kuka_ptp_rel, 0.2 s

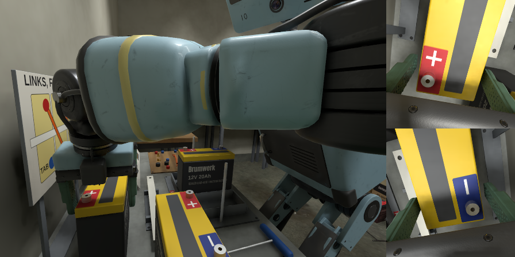R joints 117 5 -99 58 103 -72 -40, 608 14 143, -1 21 -98, 100 1 0, 91. L joints 113 27 -91 74 95 -77 -44, 607 134 143, 0 -21 -98, -100 -1 1, 92. Torso joints 392. Base. Camera 539 475 352, -28 -94 -19, -96 27 5

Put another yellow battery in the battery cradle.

R: GRIP(54.9)
L: GRIP(53.1)
